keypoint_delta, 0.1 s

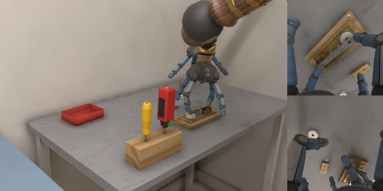R 274 400 1446, 0 100 0, 23 0 -97, 53, tips 0 -37 178, 144 0 159, 0 36 179, -144 0 159. L 237 449 1205, -5 100 -5, -73 -7 -68, 122, tips 0 71 179, 116 0 177, 0 -70 178, -116 0 177. Base. Camera 519, 1 32 95, 100 -2 0

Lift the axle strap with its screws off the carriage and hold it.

R500500500499500505501500496i502500498m500500500r498500498 L501499500509500509487500488t500486498i499500500m500521497r500500500 B500500500
